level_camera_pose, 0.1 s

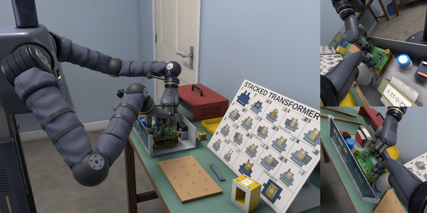R -26 505 997, 0 100 0, 65 0 76, 13, tips 13 32 124, 23 60 125, 6 59 124, -10 42 56, -22 41 51. L 18 505 1128, 0 100 0, 18 0 98, 13, tips 16 -32 124, 24 -60 125, 6 -59 124, -10 -41 57, -22 -42 51. Base. Camera 1397, -1 37 93, 100 2 0
R493626499500600500565500576013t500500500i500500500m500500500r500500500l500500500 L505626532500600500518500598013t500500500i500500500m500500500r500500500l500500500 B500500500

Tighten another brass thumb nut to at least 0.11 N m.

R493626500500600500548500588016t501498500i500502500m500502500r500501500 L505626532500600501497499600016i500499500m500498500r499499500
